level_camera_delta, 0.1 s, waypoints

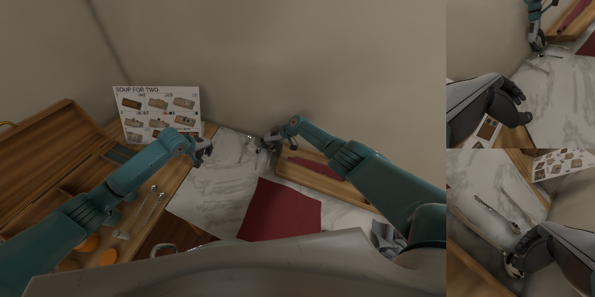R 251 636 494, 18 98 7, -90 14 41, 15, tips 16 34 122, 21 63 124, 4 64 124. L -79 530 362, 0 100 0, -54 0 -84, 28, tips 15 -25 124, 21 -68 125, 4 -68 125. Base. Camera 1493, 0 79 61, 100 0 0

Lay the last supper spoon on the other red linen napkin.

R501501500500500500487t501508498i500495498m500496499 L500500500500499500499i500500500m500500500 B500500500
